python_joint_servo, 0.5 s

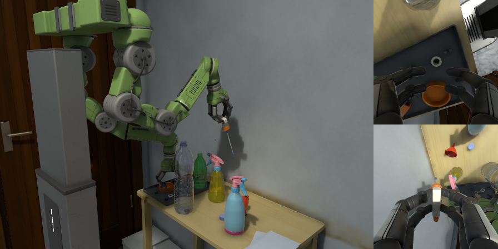R joints 7 -19 72 84 63 -148 -107, 518 -242 420, 41 0 -91, -87 32 -39, 9, tips 18 -10 146, 18 15 146, -18 13 145, -18 -12 145. L joints -34 -14 51 40 27 -92 31, 395 -11 53, 0 0 -100, -86 51 0, 34, tips 18 25 130, 18 -25 130, -18 -25 130, -18 25 130. Torso joints 839. Base. Camera -505 -1035 681, 69 69 -22, 71 -71 -1
right.servo_j([0.129, -0.332, 1.250, 1.467, 1.104, -2.578, -1.869])
right.gripper.move(0.009)
right.move_thumb(0.018, -0.010, 0.146)
right.move_index(0.018, 0.015, 0.146)
right.move_middle(-0.018, 0.013, 0.145)
right.move_ring(-0.018, -0.012, 0.145)
left.servo_j([-0.587, -0.249, 0.886, 0.707, 0.476, -1.604, 0.534])
left.gripper.move(0.034)
left.move_thumb(0.018, 0.025, 0.130)
left.move_index(0.018, -0.025, 0.130)
left.move_middle(-0.018, -0.025, 0.130)
left.move_ring(-0.018, 0.025, 0.130)
torso.move(0.839)
base.move(0.000, 0.000, 0.000)

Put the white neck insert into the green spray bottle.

right.servo_j([0.128, -0.331, 1.250, 1.467, 1.104, -2.578, -1.868])
right.gripper.move(0.000)
right.move_thumb(0.018, 0.017, 0.129)
right.move_index(0.018, -0.023, 0.122)
right.move_middle(-0.018, -0.022, 0.123)
right.move_ring(-0.018, 0.023, 0.123)
left.servo_j([-0.589, -0.214, 0.835, 0.679, 0.455, -1.551, 0.524])
left.gripper.move(0.033)
